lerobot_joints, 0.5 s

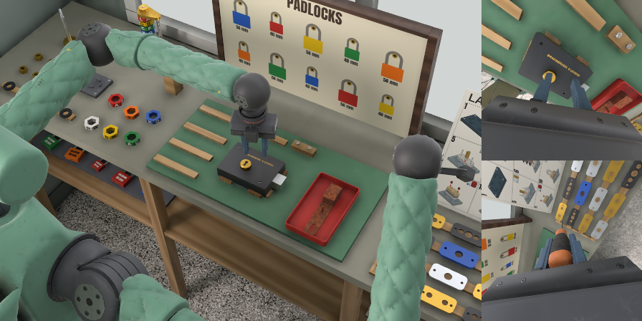R joints -33 85 69 110 90 -100 -108, 570 -697 281, 44 0 -90, -75 -55 -36, 29. L joints 94 5 -83 98 -85 96 -64, 616 -253 102, 0 0 -100, 37 -93 0, 37. Torso joints 458. Camera -283 -877 1361, 52 39 -76, 54 -84 -6
{"right_j1.pos": -33.2, "right_j2.pos": 84.7, "right_j3.pos": 68.7, "right_j4.pos": 110.1, "right_j5.pos": 90.1, "right_j6.pos": -99.7, "right_j7.pos": -108.1, "right_grip.pos": 26, "left_j1.pos": 94.5, "left_j2.pos": 4.6, "left_j3.pos": -82.9, "left_j4.pos": 98.4, "left_j5.pos": -84.9, "left_j6.pos": 96.5, "left_j7.pos": -64.0, "left_grip.pos": 34, "t1.pos": 458.0}

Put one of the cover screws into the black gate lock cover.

{"right_j1.pos": -33.2, "right_j2.pos": 84.7, "right_j3.pos": 68.8, "right_j4.pos": 110.2, "right_j5.pos": 90.1, "right_j6.pos": -99.7, "right_j7.pos": -108.1, "right_grip.pos": 1, "left_j1.pos": 95.4, "left_j2.pos": -0.3, "left_j3.pos": -85.3, "left_j4.pos": 85.8, "left_j5.pos": -85.3, "left_j6.pos": 94.6, "left_j7.pos": -14.4, "left_grip.pos": 28, "t1.pos": 458.0}
